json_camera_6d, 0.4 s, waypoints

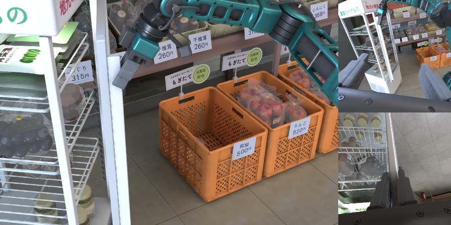R -107 -73 1080, -51 75 43, 12 55 -82, 16. L 298 266 590, -40 -45 80, 87 10 49, 94. Camera 1701, 0 -83 -56
{"right": {"position": [-0.107, -0.073, 1.080], "rotation": [0.852, 0.371, 0.370, 0.117, 0.553, -0.825], "gripper": 0.016}, "left": {"position": [0.298, 0.266, 0.590], "rotation": [0.296, -0.888, -0.350, 0.866, 0.096, 0.490], "gripper": 0.094}}

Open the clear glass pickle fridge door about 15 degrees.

{"right": {"position": [-0.099, -0.073, 1.081], "rotation": [0.857, 0.360, 0.368, 0.125, 0.549, -0.826], "gripper": 0.000}, "left": {"position": [0.298, 0.267, 0.590], "rotation": [0.296, -0.889, -0.350, 0.866, 0.095, 0.491], "gripper": 0.094}}
